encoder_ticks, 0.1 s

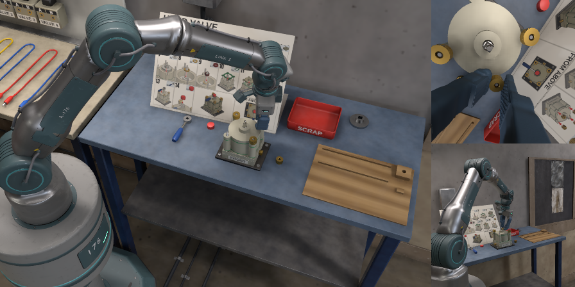R joints -36 36 82 13 60 12, 515 417 111, -7 19 -98, -30 93 20, 19. Torso joints 110. Base. Camera 730 -508 1055, -24 62 -75, 94 35 -1
1633,2453,2978,2194,2727,2187,19,110,0,0,2048

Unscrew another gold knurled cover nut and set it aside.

1635,2487,2918,2194,2819,1867,0,110,0,0,2048
